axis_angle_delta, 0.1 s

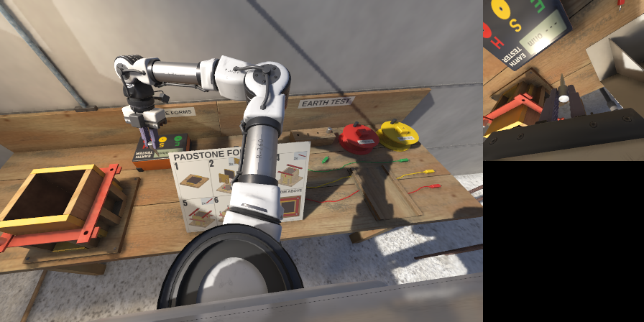R 675 245 214, -29 11 -95, -35 -94 0, 19. Base. Camera 244 -8 647, 60 -7 -80, -11 -99 0

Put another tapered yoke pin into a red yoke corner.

position: -1.1 6.8 0.5; rotation: 0.01 0.00 -1.00 14.7; gripper: 0.0
base: 0.0 0.0 0.0
